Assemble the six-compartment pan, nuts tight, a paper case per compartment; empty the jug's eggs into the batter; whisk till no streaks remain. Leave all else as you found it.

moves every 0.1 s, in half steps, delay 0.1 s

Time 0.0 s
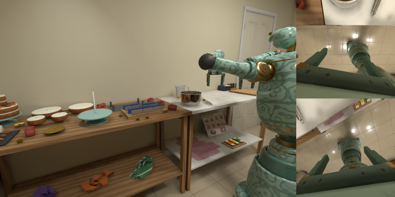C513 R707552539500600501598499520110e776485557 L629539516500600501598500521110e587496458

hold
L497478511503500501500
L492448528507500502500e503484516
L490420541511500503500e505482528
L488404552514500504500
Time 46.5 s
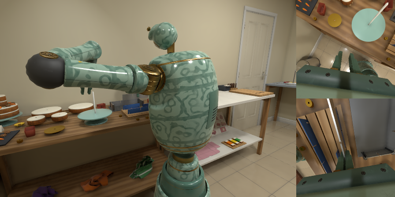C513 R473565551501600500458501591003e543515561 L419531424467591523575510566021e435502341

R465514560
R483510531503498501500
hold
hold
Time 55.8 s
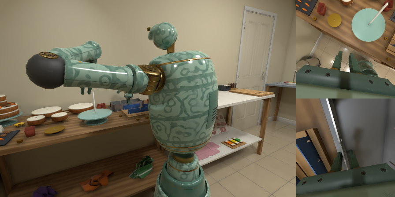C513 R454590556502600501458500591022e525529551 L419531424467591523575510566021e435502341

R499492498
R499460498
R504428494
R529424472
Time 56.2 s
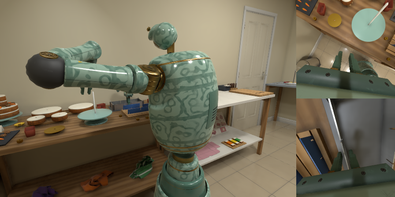C513 R454582556501600500458500591022e526525552 L419531424467591523575510566021e435502341

R555438448500500500504
R576462431
R586482421
R588492416
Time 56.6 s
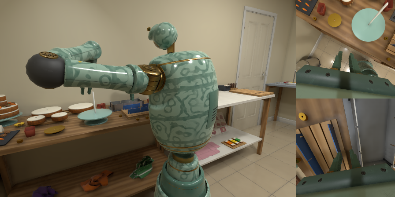C513 R471572540500600501458499591026e539519559 L419531424467591523575510566021e435502341

R589494414
R591494413
R587494419
R571506434
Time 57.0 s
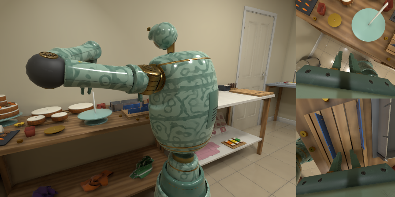C513 R488571524499600501458499591026e548516563 L419531424467591523575510566021e435502341

R548518455499500498500
R523514475
R508504491
hold
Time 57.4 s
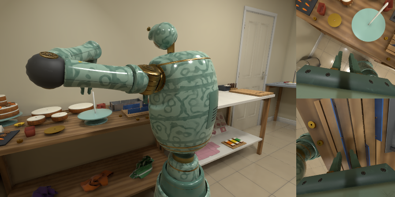C513 R494573517500600501458499591026e549516563 L419531424467591523575510566021e435502341

R502500499
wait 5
R500522500
R500544500
R502550499
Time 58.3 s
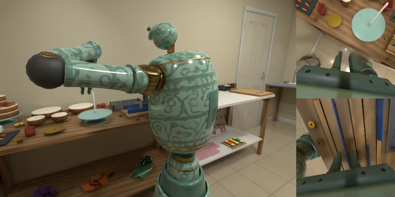C513 R494577517500600501458500591026e549520563 L419531424467591523575510566021e435502341

R500544500
R500542500
R502536499
R502522499
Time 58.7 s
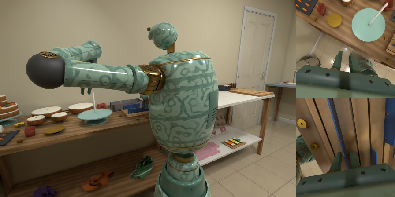C513 R494587518500600501458500591026e550526562 L419531424467591523575510566021e435502341

hold
hold
R500498500500500500474
hold
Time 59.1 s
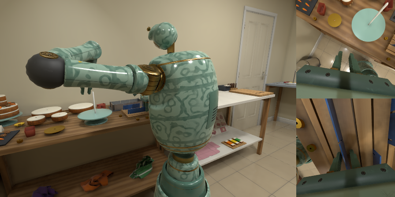C513 R494588517500600501458500591026e550526562 L419531424467591523575510566021e435502341

hold
hold
hold
hold
R502476499
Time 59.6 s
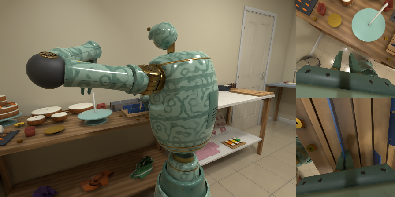C513 R494588518500600501458500591003e550526562 L419531424467591523575510566021e435502341

R502450499
R498426501
R495414510
R478426541
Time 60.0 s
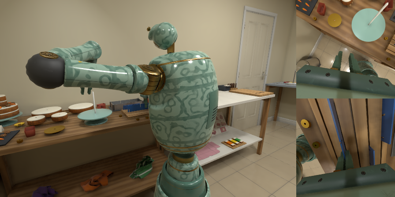C513 R494576518500600501458499591003e550517563 L419531424467591523575510566021e435502341

R459452573
R449476593
R444488599
R443494601
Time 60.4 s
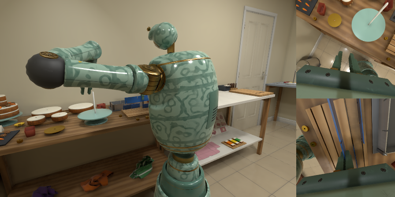C513 R485567534501600500458501591003e550514563 L419531424467591523575510566021e435502341

R443494601
R445494600
R445496600
R444496599
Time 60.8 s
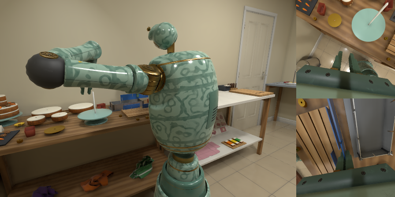C513 R473566556501600500458501591003e542515561 L419531424467591523575510566021e435502341

R445498596
R456506578
R471514552
R486510528
